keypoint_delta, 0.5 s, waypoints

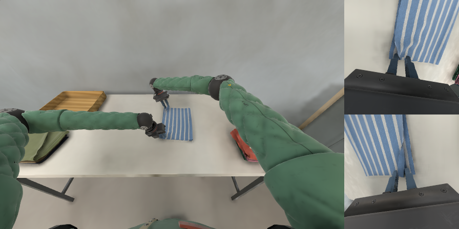R -44 604 754, 40 90 -19, -91 41 3, 20. L -57 606 453, 40 89 23, 91 -41 -4, 19. Base. Head 0 42. Camera 1432, 0 68 74, 100 0 0

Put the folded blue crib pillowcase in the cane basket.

R481496501506496499491502499 L482494500508497500493504501 B500500500
